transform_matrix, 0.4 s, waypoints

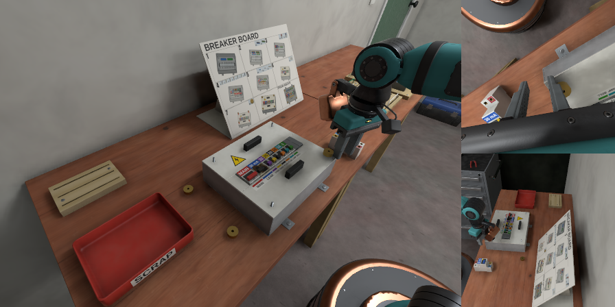R 411 -165 84, -1 0 -100, 64 77 0, 31. Base. Camera 488 373 460, 31 -69 -66, -90 -43 3
matrix: -0.767 0.642 -0.005 0.411 0.642 0.767 0.003 -0.165 0.006 -0.001 -1.000 0.084; gripper: 0.031
base: 0.000 0.000 0.000

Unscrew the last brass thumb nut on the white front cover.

matrix: -0.764 0.645 -0.003 0.433 0.645 0.764 -0.002 -0.182 0.001 -0.003 -1.000 0.083; gripper: 0.032
